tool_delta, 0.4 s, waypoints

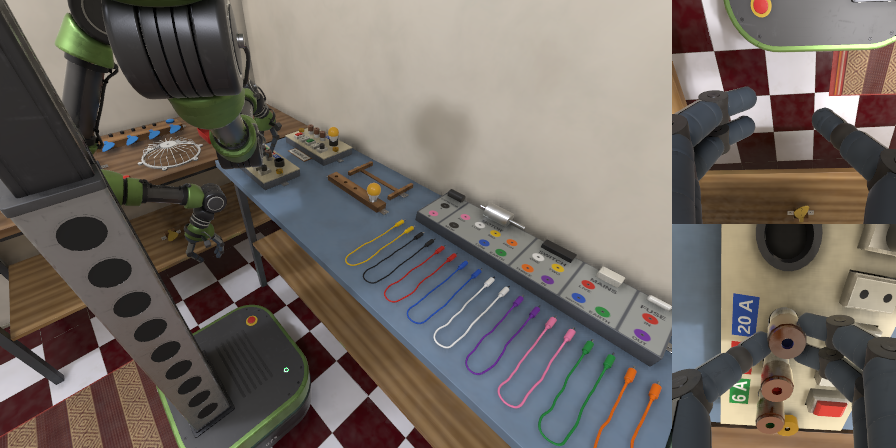R -258 549 1060, -3 100 -4, -58 -5 -81, 15, tips 0 -16 143, 12 18 146, -12 13 145. L -451 794 752, 0 100 0, -84 0 -54, 40, tips 0 29 145, 12 -28 147, -12 -28 146. Base. Camera 1413, 0 65 76, 100 0 0

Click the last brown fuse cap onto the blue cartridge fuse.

R501501498500500500509t500495500i500505500m500504500 L500500500500500500501t500500500i500500500m500500500 B500500500
